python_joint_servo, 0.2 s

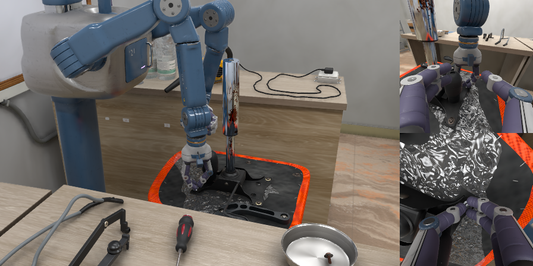R joints 123 -20 115 64 -14 103, 434 -145 665, -2 3 -100, -86 -51 0, 0, tips 0 -9 145, 12 9 147, -12 6 146. L joints 109 -10 127 118 -94 -106, 399 -23 798, 31 -94 -14, -95 -31 0, 50, tips 0 34 145, 12 -33 147, -12 -33 147. Torso joints 610. Camera 831 -1193 1364, -31 85 -42, 94 34 -2
right.servo_j([2.153, -0.348, 2.008, 1.114, -0.237, 1.803])
right.gripper.move(0.000)
right.move_thumb(0.000, -0.009, 0.145)
right.move_index(0.012, 0.009, 0.147)
right.move_middle(-0.012, 0.006, 0.146)
left.servo_j([1.904, -0.178, 2.222, 2.056, -1.637, -1.848])
left.gripper.move(0.050)
left.move_thumb(0.000, 0.034, 0.145)
left.move_index(0.012, -0.033, 0.147)
left.move_middle(-0.012, -0.033, 0.147)
torso.move(0.610)

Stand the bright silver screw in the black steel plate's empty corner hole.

right.servo_j([2.149, -0.349, 2.007, 1.124, -0.235, 1.793])
right.move_thumb(0.000, -0.005, 0.144)
right.move_index(0.012, 0.006, 0.145)
right.move_middle(-0.012, 0.005, 0.146)
